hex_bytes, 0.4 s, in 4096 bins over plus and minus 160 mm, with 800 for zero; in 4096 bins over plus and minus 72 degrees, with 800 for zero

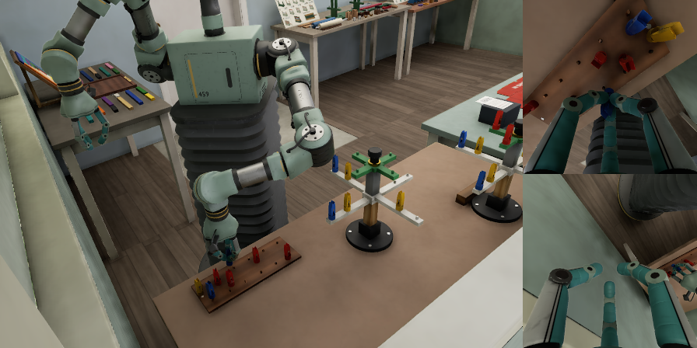R -534 466 948, 0 100 0, 84 0 -54, 26, tips 0 -21 146, 18 10 146, -19 10 147. L -178 768 760, 0 100 -1, -91 0 -41, 6, tips 0 8 145, 10 -5 146, -13 -6 145. Base. Camera 829, -6 55 83, 99 10 0

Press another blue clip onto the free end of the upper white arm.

8018037FF800800800D17800800800800800800800800800B514A960E8008015F7FFF800800800800800800800800800800800800
